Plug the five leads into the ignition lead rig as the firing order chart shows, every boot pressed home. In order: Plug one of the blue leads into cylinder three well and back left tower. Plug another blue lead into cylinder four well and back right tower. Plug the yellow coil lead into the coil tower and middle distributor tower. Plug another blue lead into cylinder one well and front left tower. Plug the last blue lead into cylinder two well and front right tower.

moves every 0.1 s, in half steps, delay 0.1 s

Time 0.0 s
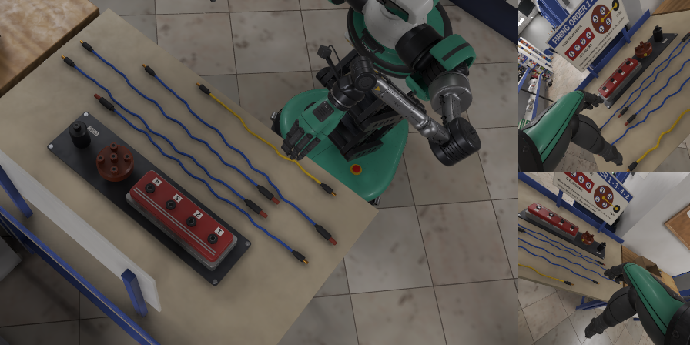C565 R511808516500600500419500441096t515488623i521606624m504606625r487607622l472604602e537810598 L558821417500600500580500560096t515512623i521394624m504394625r487393622l472396602e648818416

hold
B502499501
B506495504
R498500500 L498500500 B512490509
B518485514
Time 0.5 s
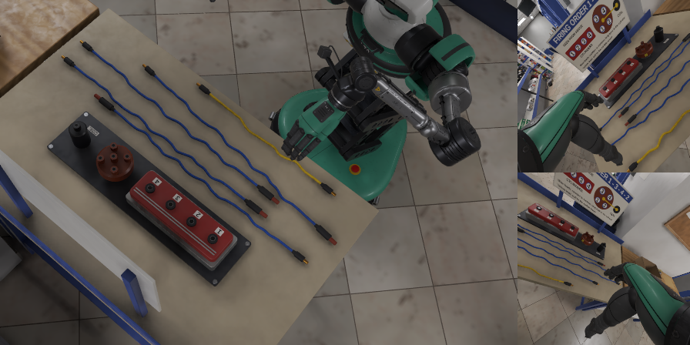C565 R509808515500600500420500440096t515488623i521606624m504606625r487607622l472604602e533810597 L557821416499600500579501561096t515512623i521394624m504394625r487393622l472396602e646818417

B523481518
B528477521
B532474524
B535471526
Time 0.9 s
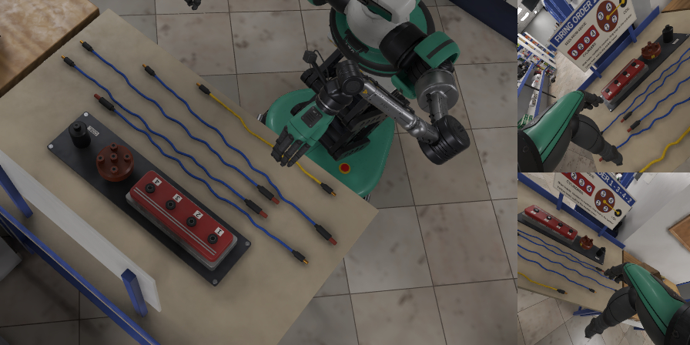C565 R495808507500600500424500435096t515488623i521606624m504606625r487607622l472604602e514810591 L549821412500600500575500566096t515512623i521394624m504394625r487393622l472396602e638818417

B537470527
B539469528
B539469529
B537470528
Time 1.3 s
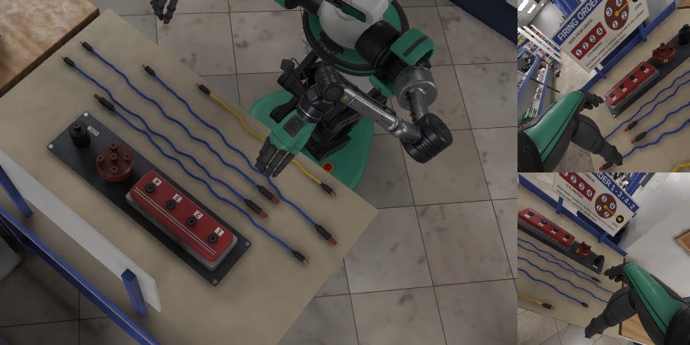C565 R477808495500600500430500429096t515488623i521606624m504606625r487607622l472604602e490810580 L539821405500600500569500572096t515512623i521394624m504394625r487393622l472396602e628818418

B535472526
B532474524
B528477521
B523481517
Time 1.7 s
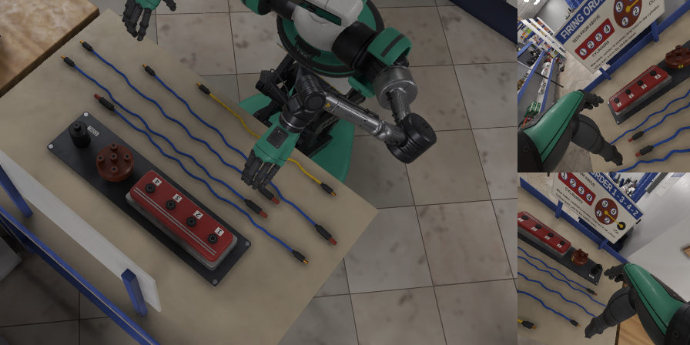C565 R463808483500600500435500424096t515488623i521606624m504606625r487607622l472604602e469810569 L531822398500600500564500577096t515512623i521394624m504394625r487393622l472396602e619818418

B517486513
B511491509
B506495504
hold
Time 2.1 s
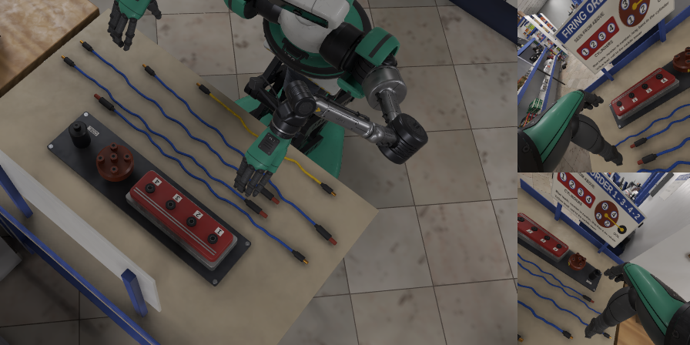C565 R457808478500600500437500422096t515488623i521606624m504606625r487607622l472604602e462810565 L528822395500600500562500579096t515512623i521394624m504394625r487393622l472396602e615818417

hold
hold
hold
hold
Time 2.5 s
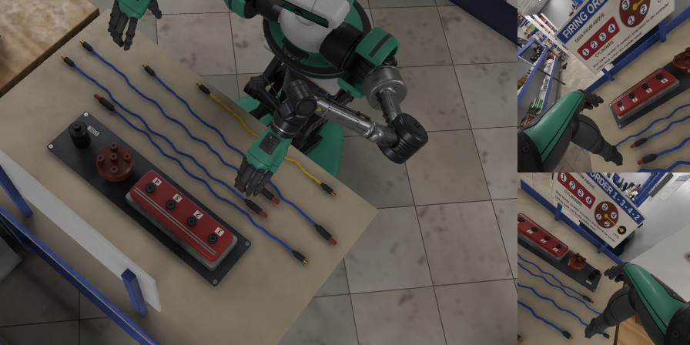C565 R458808479500600500437500422096t515488623i521606624m504606625r487607622l472604602e462810565 L528821395500600500562500579096t515512623i521394624m504394625r487393622l472396602e615818417

hold
Li499500500m500513500r500505501
Li497500500m500539491r500528499l501515506
Li495500500m501555468r501559478l505546502
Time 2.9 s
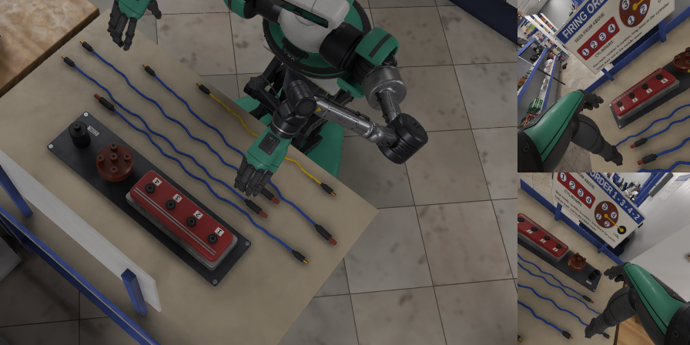C565 R458808479500600500437500422096t515488623i521606624m504606625r487607622l472604602e462810565 L528821395500600500562500579093t515512623i520394624m504413624r487404623l472400604e615818417

Li495500500m502544454r502557452l507562477
Lm502520462r503531449l505544453
Ll502515461
Ll500500480
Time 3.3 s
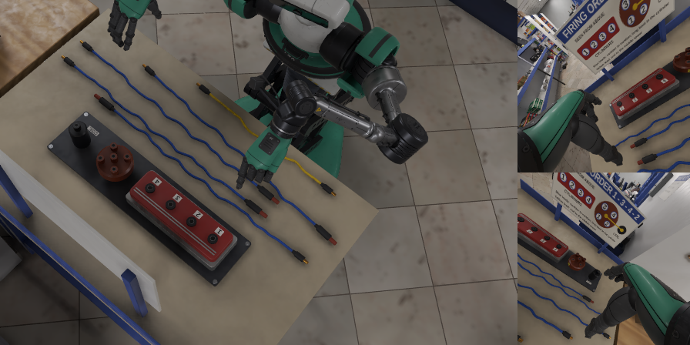C565 R458808479500600500437500422096t515488623i521606624m504606625r487607622l472604602e462810565 L528821395500600500562500579072t515512623i515395624m506456576r490460569l478462566e615818417

hold
Lr500500499l501500498
Ll501500499
Rm500498500
Ri498500500m500481499r500489501l500498501
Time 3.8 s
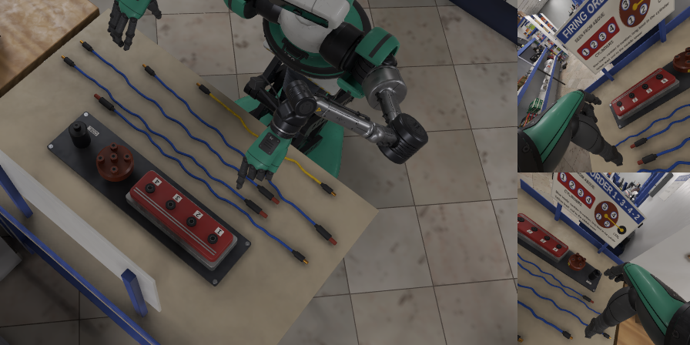C565 R458808479500600500437500422096t515488623i521606624m504606625r487607622l472604602e462810565 L528821395500600500562500579072t515512623i515395624m506456575r490460566l479461560e615818417

Ri496500500m500456485r500458494l502476507
Ri495500500m502446462r502437467l506446496
Rm502461457r503452448l507440467
Ri498500500m502484471l504464455
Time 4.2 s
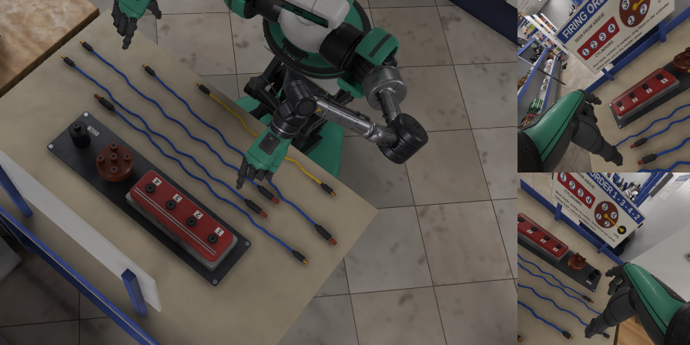C565 R458808479500600500437500422073t515488623i516604624m506547590r489542589l477547595e462810565 L528821395500600500562500579072t515512623i515395624m506456575r490460566l479461560e615818417

Rl501491467
Rm500499494l500501486
Rm500500495r500500495l501500495
Rl501501497
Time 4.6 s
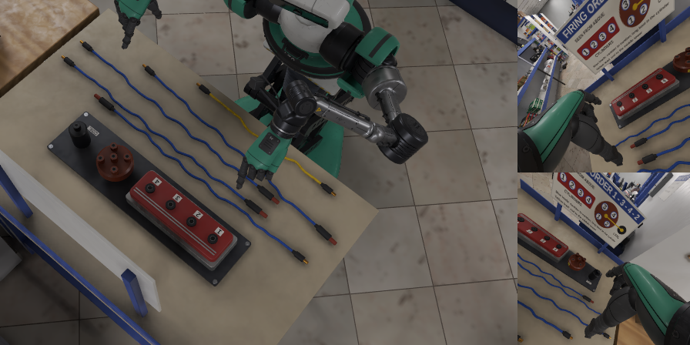C565 R458808479500600500437500422072t515488623i515606624m506543575r490540569l479538561e462810565 L528821395500600500562500579072t515512623i515395624m506456575r490460566l479461560e615818417

Rr500500498
Rr500500499
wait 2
Rt500503501i500498501 L522524480491500489500t500497501i500508502
Rt500508502i500492502 L542548459482500478500t500492502i500514502
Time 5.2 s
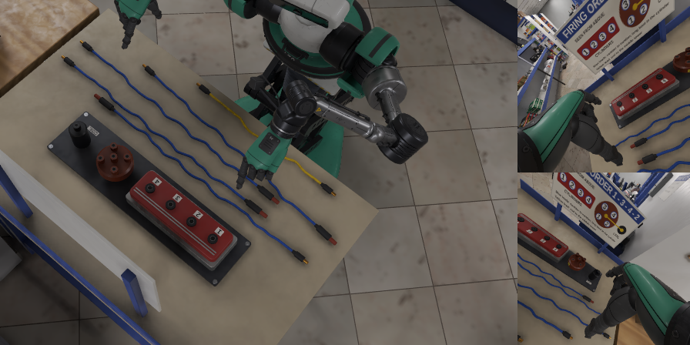C565 R457808479500600500437500422071t515488623i515605624m506543574r490540566l479539560e462810565 L530823394503600497562500579070t515512623i515397624m506456575r490460566l479461560e616819417

Rt500511501i500488501 L552560450478500474500t500489501i500516501
Rt500512500i500489500 L553560448478500474500t500488500i500511500
Rt500510500i500493499 L552560450478500474500t500490500i500510500
Rt500510500i500492500 L550560452478500474500t500489500i500512500
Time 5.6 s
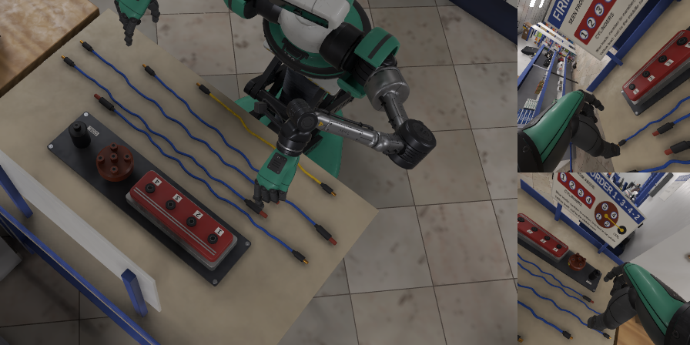C565 R458808479500600500437500422049t515503624i515590625m506543574r490540566l479539560e462810565 L542836382522596482562501578047t515497624i515415626m506456575r490460566l479461560e623824416

Rt500512500i500488500 L550558452478500474500t500488500i500511500e532518501
Rt500511500i500489500 L550560450480500472500t500490500i500511500e530514503
Rt500510500i500490500 L550560450480500474500t500490500i500505500
Rt500509500i500495500 L548564454480500476500t500491500i500504500
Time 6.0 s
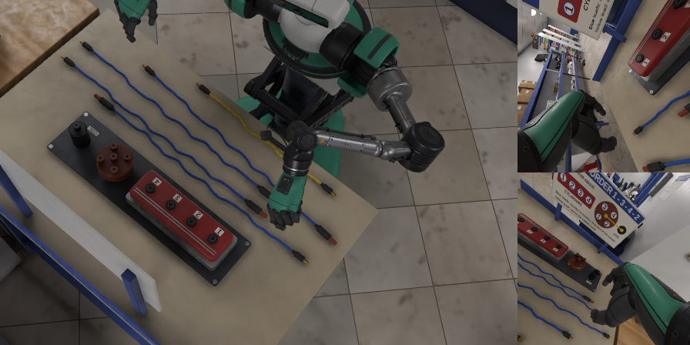C565 R458808479500600500437500422029t515516625i515577626m506543574r490540566l479539560e462810565 L554849371540586468562500578027t515484625i515428626m506456575r490460566l479461560e630829416

Rt500507500i500494500 L539568461482500480500t500498499i501506499m500500499
Rt500503500 L529574470487500485500t501488497i502517496m500500497r500499498l500500498
Rt500502499i500496499 L517576483493500491500t500497500i500499500m499500500r500499500l500500499
Rt501510498i501489498m500500498r500501498l500500498 L509572493496500496500t500493499i500502499m499500500r500500499
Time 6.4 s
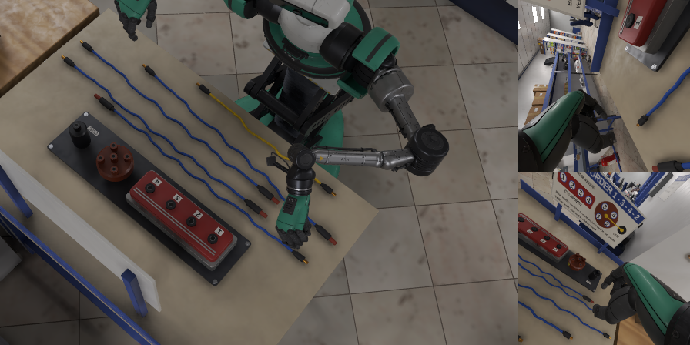C565 R458808479500600500437500422020t515523624i516571625m506543574r490540566l479539560e462810565 L561864365550577461562500578012t516474623i516438624m506456573r490459565l478461559e635835416

Rt500501500i500499500m500500501r500501500l500499500 L502556498t499503501i498491501m500500501r500500501l500500501
Ri499502501m500500501r500500501l500500501 L500536500i499495501
Rl500500501 L500518502
Le498496500
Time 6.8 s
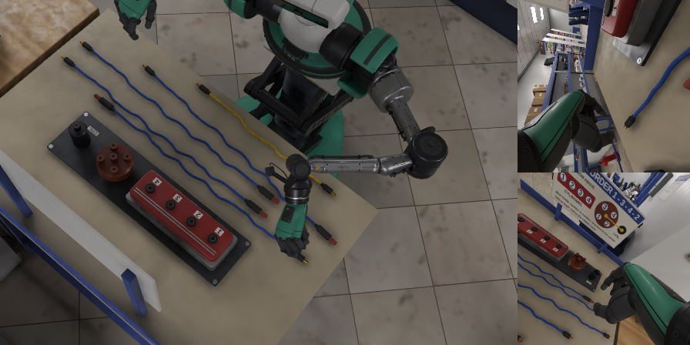C565 R458808479500600500437500422017t515524624i515570626m506543574r490540566l479539560e462810565 L561873364550577460562500578018t515476624i515430625m506456574r490460566l478461560e635838416

hold
hold
hold
hold
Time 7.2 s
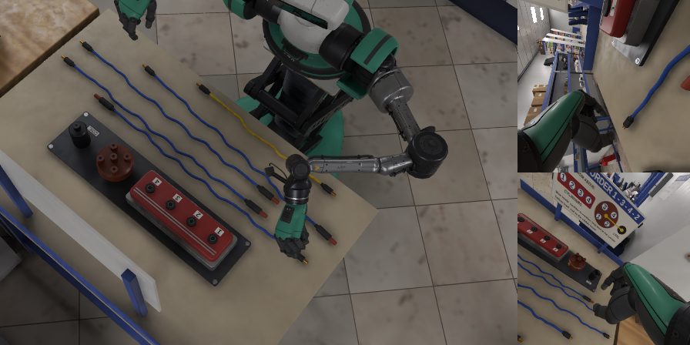C565 R458808479500600500437500422018t515524624i515570626m506543574r490540566l479539560e462811564 L561873364550577460562500578019t515477624i515430625m506456574r490460566l478461560e635837416

hold
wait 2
R504502496498500498500
R509504489495500492500
R514506479489500485500e498502502
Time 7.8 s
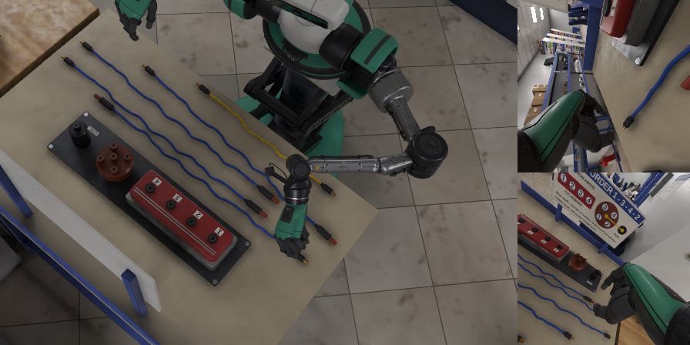C565 R459809478503600499437500422018t515524624i515570626m506543574r490540566l479539560e461811564 L561873364550577460562500578019t515477624i515430625m506456574r490460566l478461560e636837416

R521510470484500479500e498502504
R529512462480500472500e496508504
R536512457477500464500e494512501
R540508453476502456500e492516501
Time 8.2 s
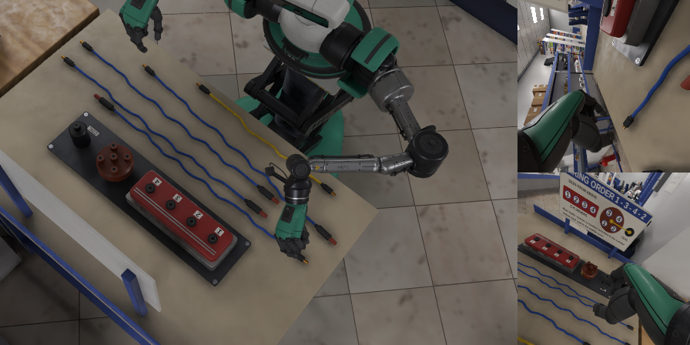C565 R465811469523596485438503422018t515524624i515570626m506543574r490540566l479539560e461812565 L561873364550577460562500578019t515477624i515430625m506456574r490460566l478461560e636837416

R544502450472506446500e492516501
R551494448471508435500e492520503
R551484446470510427500e490524503
R545474448471514417500e490524503
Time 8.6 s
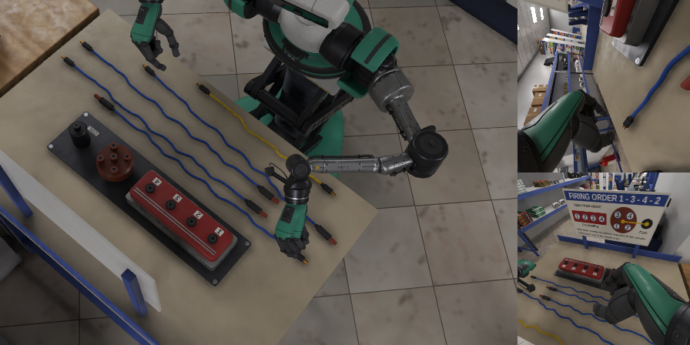C565 R477809457560572466438516424018t515524624i515570626m506543574r490540566l479539560e459816565 L561873364550577460562500578019t515477624i515430625m506456574r490460566l478461560e636837416

R536464451472518405500e491524507
R524458452476520398500e492524505
R506454452481522390500e490528503
R484458452484524382500e490528501
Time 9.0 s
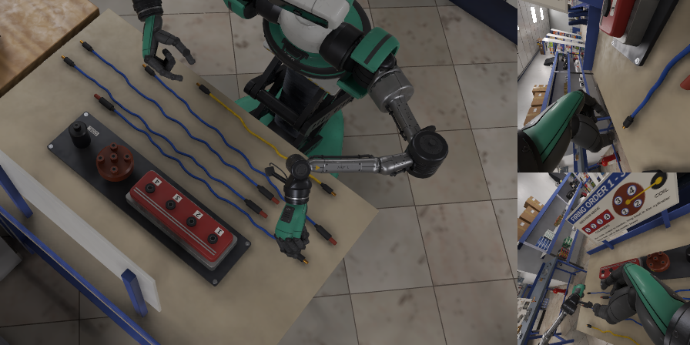C565 R484798446585509448450547427018t515524624i515570626m506543574r490540566l479539560e457821565 L561873364550577460562500578019t515477624i515430625m506456574r490460566l478461560e636837416

R460472454488526377500e490530499
R436492454495528373500e492526499
R410518454499532371500
R389546459503538370500
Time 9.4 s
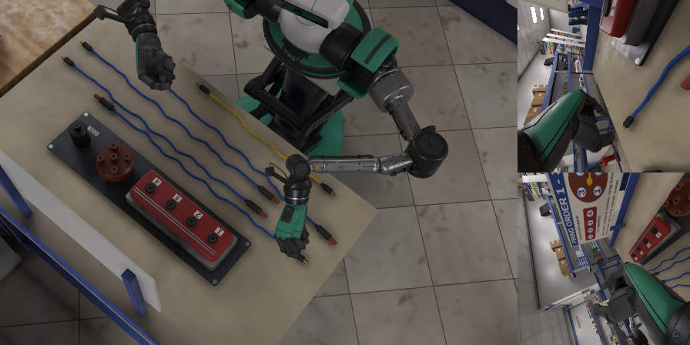C565 R470793435547442434493572431018t515524624i515570626m506543574r490540566l479539560e455827565 L561873364550577460562500578019t515477624i515430625m506456574r490460566l478461560e636837416

R378576466507542370500
R384596476507544374500
R403600488506546382500e495514488
R426592496505548390500e496504482
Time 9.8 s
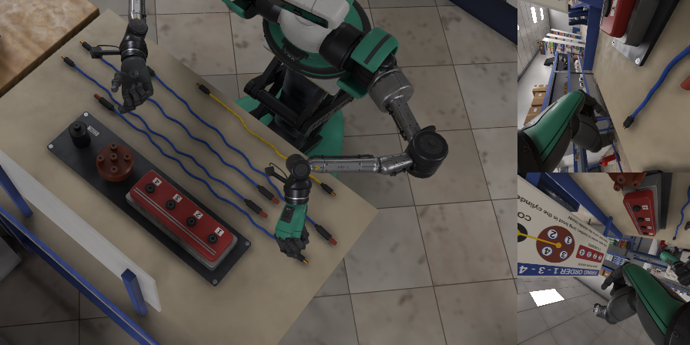C565 R443811429465439429536562430018t515524624i515570626m506543574r490540566l479539560e454831563 L561873364550577460562500578019t515477624i515430625m506456574r490460566l478461560e636837416

R450580504503548398500e500488476 Le500498500
R465570511498550404500e501484470
R472566522496552407500e503482470
R477558534493556411500e502484472
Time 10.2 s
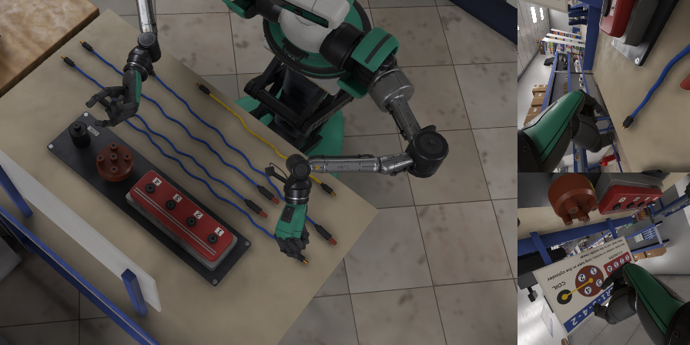C565 R432829431414486451543532415018t515524624i515570626m506543574r490540566l479539560e454829558 L561873364550577460562500578019t515477624i515430625m506456574r490460566l478461560e636836416

R478554546491560419500e502488476
R479546556486564429500e502492478
R479534562483566438500
R483526565483564444500
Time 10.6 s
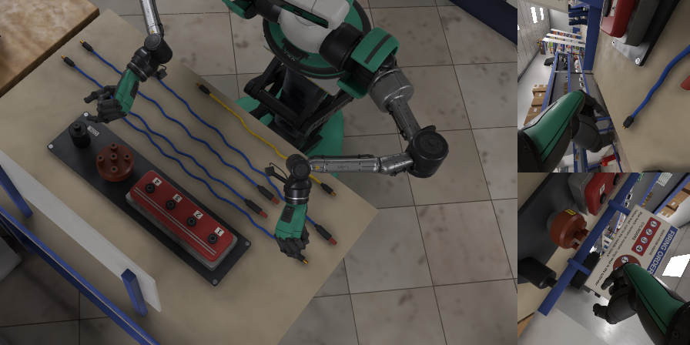C565 R426841444406534492511507401018t515524624i515570626m506543574r490540566l479539560e454827554 L561873364550577460562500578019t515477624i515430625m506456574r490460566l478461560e636837416

R487520563482562452500
R493516562483558460500
R499512556485554467500
R504510550488550471500
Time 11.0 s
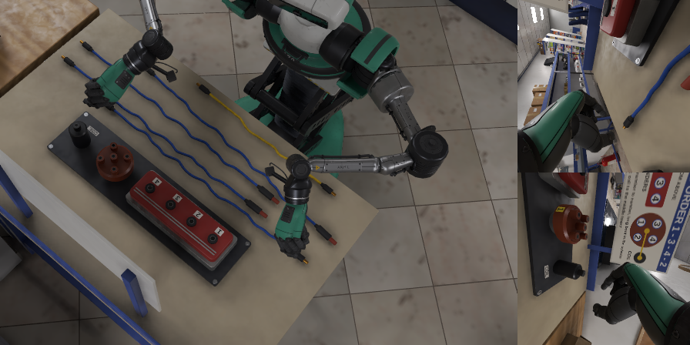C565 R425847458425562522470498405018t515524624i515570626m506543574r490540566l479539560e454828553 L561873364550577460562500578019t515477624i515430625m506456574r490460566l478461560e636837416

R506508545490544477500
R507506537492536481500
R507502531495530486500
R506500525497524490500
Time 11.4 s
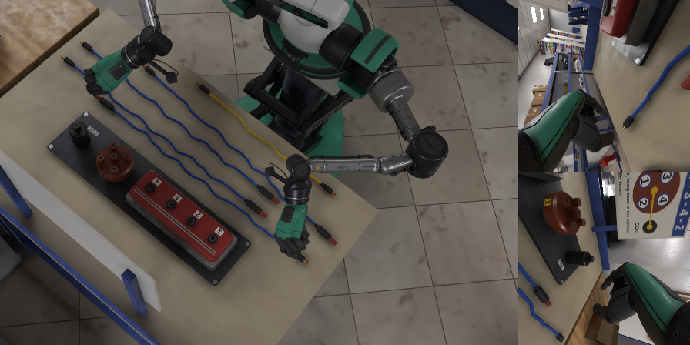C565 R427849467444574536445499417018t515524624i515570626m506543574r490540566l479539560e454828552 L561873364550577460562500578019t515477624i515430625m506456574r490460566l478461560e636837416

R505500516497516494500
R503500508498510496500
hold
hold
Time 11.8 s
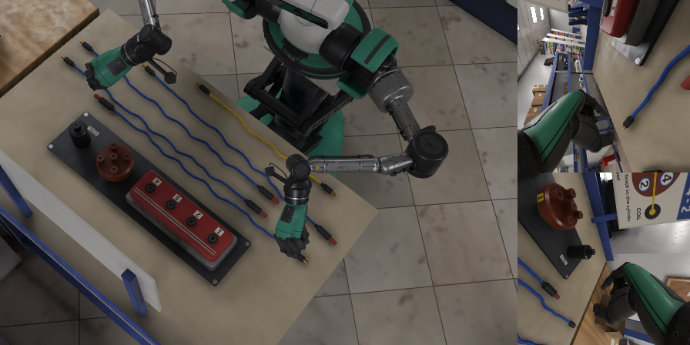C565 R428849470450577540438500422018t515524624i515570626m506543574r490540566l479539560e454828551 L561873364550577460562500578019t515477624i515430625m506456574r490460566l478461560e636837416

hold
R500542500
R498584502
R498598502
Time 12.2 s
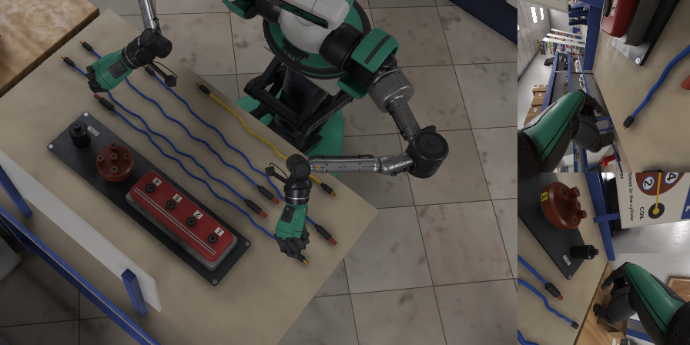C565 R428858470450577540438500422018t515524624i515570626m506543574r490540566l479539560e453831552 L561873364550577460562500578019t515477624i515430625m506456574r490460566l478461560e636837416

R500586500
R500562500
R502540500
R502520502
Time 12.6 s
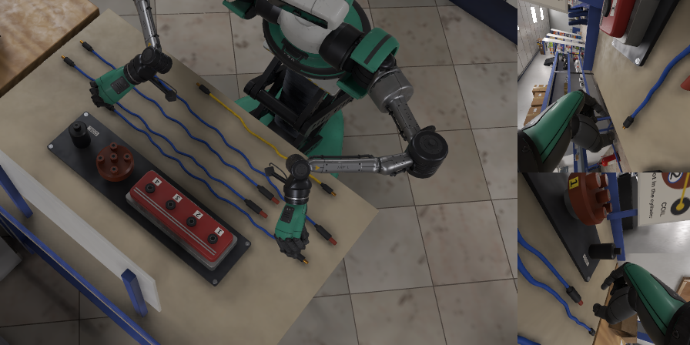C565 R428872470450577540438500422018t515524624i515570626m506543574r490540566l479539560e452836553 L561873364550577460562500578019t515477624i515430625m506456574r490460566l478461560e636837416

hold
hold
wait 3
R502526502t500502500i500498500 L504526502t500498500i500502500
R502552504 L506550502498502500500t500495499i500505499
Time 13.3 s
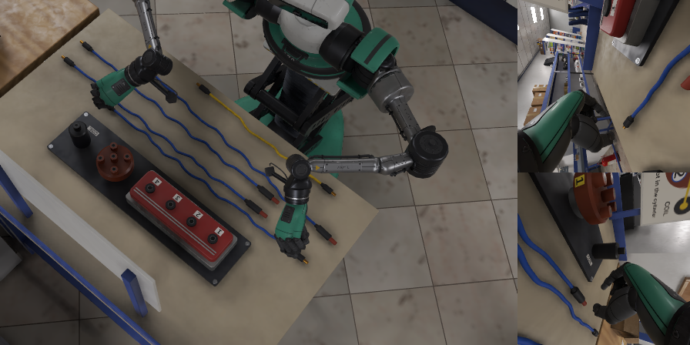C565 R428873470450577540438500422018t515524624i515570626m506543574r490540566l479539560e452837553 L561873364550577460562500578019t515477624i515430625m506456574r490460566l478461560e636837416

R502556504 L506556502t500498500i500501500
R502546502 L502546502t500496499i500504499r500500499l501500499
R502536502 L502534500t500501501i500499501r500501500l501500500
R500526502 L502526500
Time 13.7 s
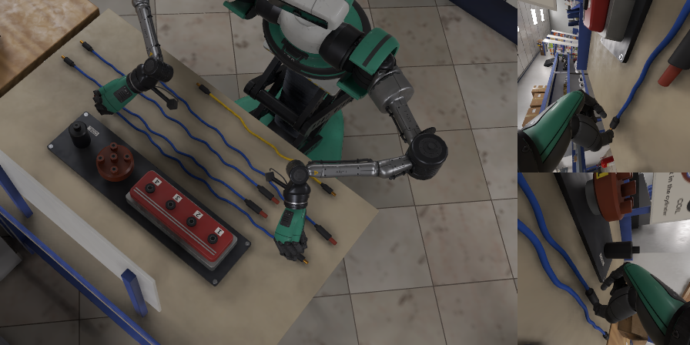C565 R428885470450577540438500422015t515525624i515568626m506543574r490540566l479539560e452841554 L562885365550576459563500578013t515473624i515434625m506456574r490460566l479461559e637841416

R500516502 L500518500
R500512502e500496500 L500512502
Rt502499500 Lr500499500
R496510502 L500504500i500500499
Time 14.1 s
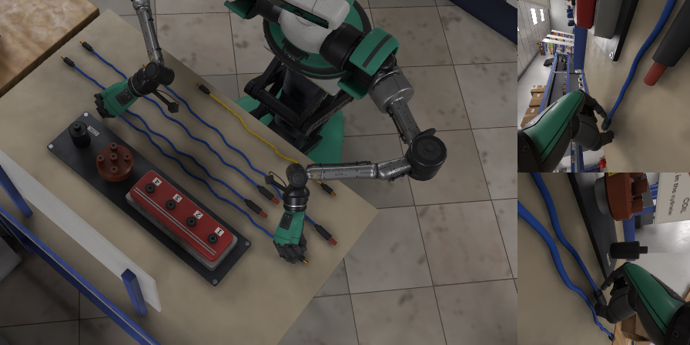C565 R429887470449577540438500422015t512526624i515568626m506543574r490540566l479539560e452841553 L562888365550576459563501578015t514474625i515431626m506456574r490460566l479461560e637842416

R496510502500500500500t504499500
hold
Rt505499501 Lt502501500
Rt506499501i500501499 Li500501500
hold
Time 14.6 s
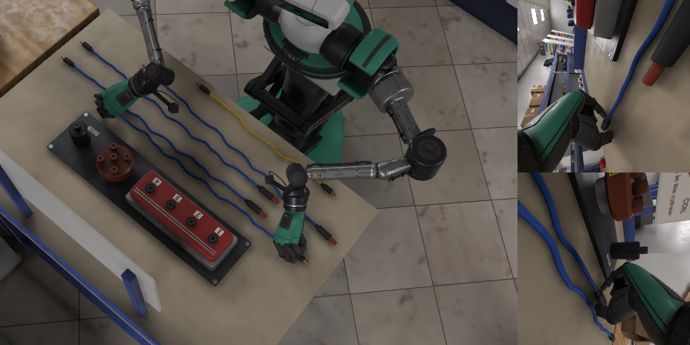C565 R428887470449576540438500422015t512526624i515568626m506543574r490540566l479539560e452841553 L562888365550576459563501578015t514474624i515431625m506456574r490460566l479461560e637842416

Rt507499501 Lt503501500
hold
R496506504t508499501i500500501
R496504504 Lt504501500
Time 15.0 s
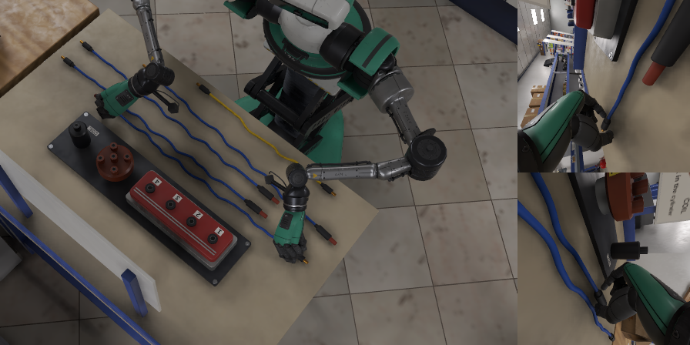C565 R428887470449576540438500422015t513526624i515569625m506543574r490540566l479539560e452841553 L562888365550576459563501578016t514475624i515432625m506456574r490460566l479461560e637842416

R498504504t504505500i500497500 Lt502496500i500504500
Rt502506500i500494500 Lt501496500
Rt501506500 Li500504500
Rt501505500i500495500 Lt501495500i500505500
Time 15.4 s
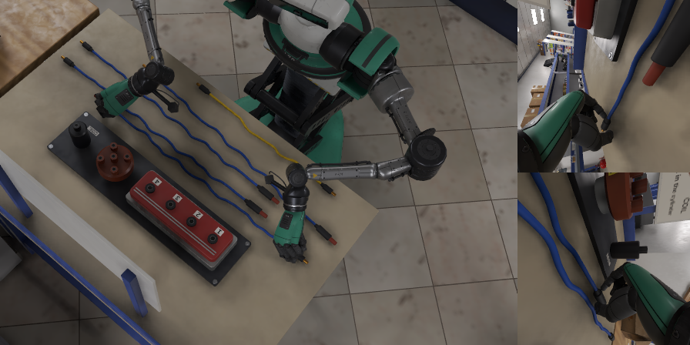C565 R428887471450577540438500422010t514529625i515565626m506543574r490540566l479539560e452841553 L562888365550576459563501578013t514473624i515433625m506456574r490460566l479461560e637842416

Rt500505500i500494500 Li501506500
Rt501505500i501493500 Lt501496500i501506500
Rt501501499i501497499 Lt501496500i501508499
Rt501512496i502486495m500500499r500500498l500500499 Lt501496500i501508499
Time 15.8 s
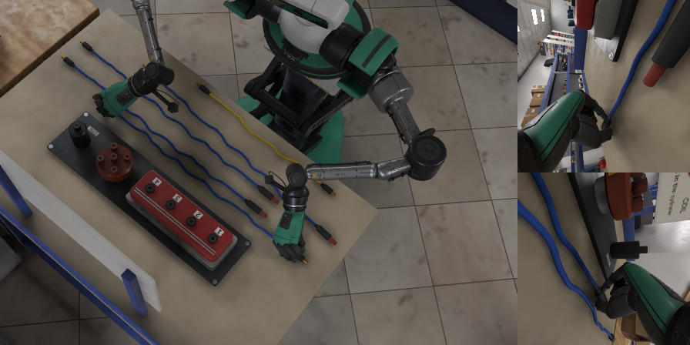C565 R428887470449577539438499421005t515533625i515563627m506543574r490540566l479539560e452841554 L562888365550576459563501578007t514468624i515436626m506456574r490460566l479461560e637842416

Rt503523491i505475490m500500497r500500497l500500497 Lt500496500i501508499
Rt504531486i506469485r500500497l501500497 Lt501500500i501504499
Rt504529487m500500497r500500497 Lt501489496i502514495m500500499r500500499l500500499
R502512500i499469485m500500497r500500497l501501497 Lt503478491i505525489m500500497r500500497l500500497
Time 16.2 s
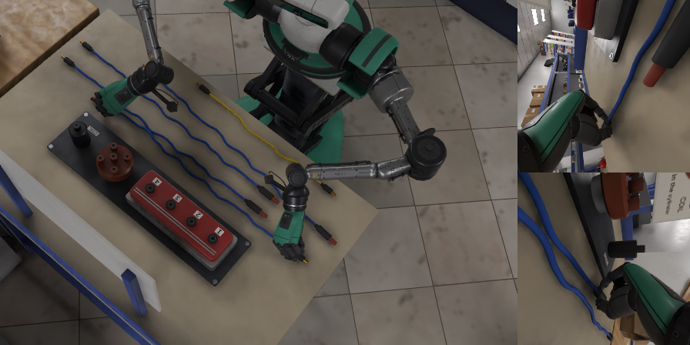C565 R428886470449577539438499422001t513536623i519561626m506543571r490540563l479539557e452841554 L562888365550576459563501578004t515467625i515439626m506456574r490460566l479461560e637842416

Rt508528487m500500497r500500497 Lt504470487i506531485l501500497
Rm500500497r500500497l500500498 Lm500500497r500500497
Rt508529487i504470486m500500497r500500497l500500498 Lm500500497r500500497l501499497
Li506531485m500500497
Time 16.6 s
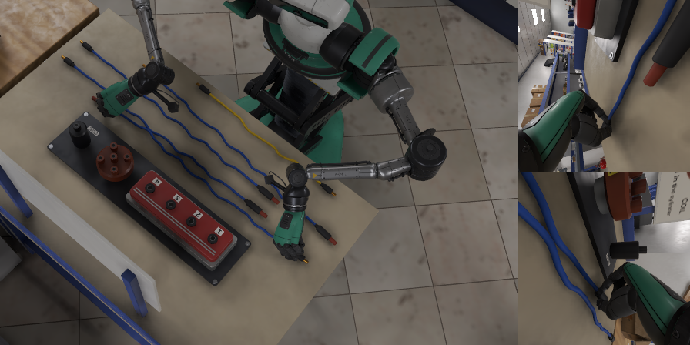C565 R428887470449577539438499421002t513535624i517561626m506543568r491540560l479540554e452841554 L562888365550576459563501578001t515465624i516440626m506456570r490460563l479461556e637842416

Rt508529487m500500497r499501498l500501498 Lm500500497r500500497l500500498
Lm500500497r500499497l500500498
hold
Rm500501498r500501499l500501499 Lm500500497r500499498l500499498
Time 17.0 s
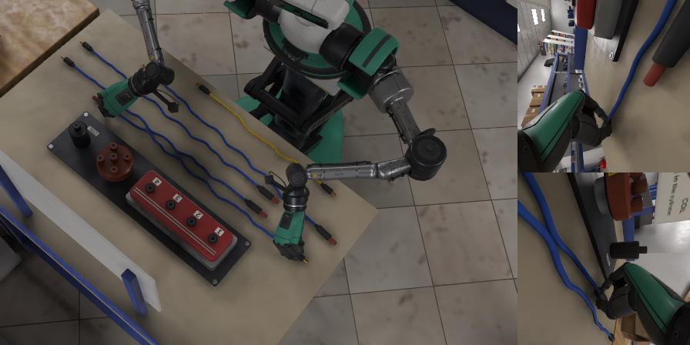C565 R428887470449577539438499421003t515535624i516561626m506544564r490541557l479541552e452841554 L562888365550576459563501578002t515465624i516441626m507456567r490459559l479460553e637842416

R500490500498502496500 L498488504504500502500
R502464498491504491500 L491462507507496511500m500500497r500499498
R504442496483506487500t505526489i504473488r500501499 L483438515510492519500t503474489i505527487m500499498l500499499
R506434497479508482500t505518493i503481492m500501499 L474430522514492523500t502482493i503520492m500499498e490476499
